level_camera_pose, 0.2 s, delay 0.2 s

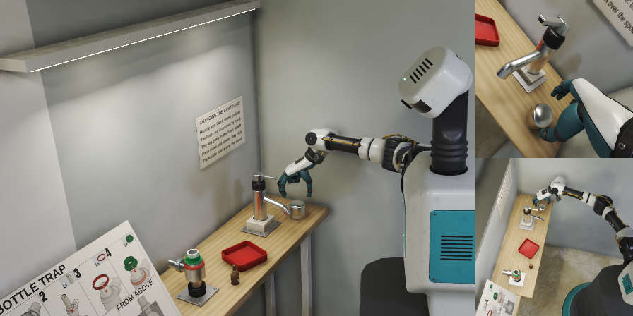R 149 851 1736, 0 100 0, -98 0 22, 70, tips 15 4 124, 24 89 126, 6 90 126, -10 40 66, -22 39 60. Base. Camera 1743, -3 38 93, 100 7 0
R537713684500600500402500522070t500500500i500500500m500500500r500500500l500500500 B500500500

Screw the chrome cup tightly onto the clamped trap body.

R537715684500600500402500522070
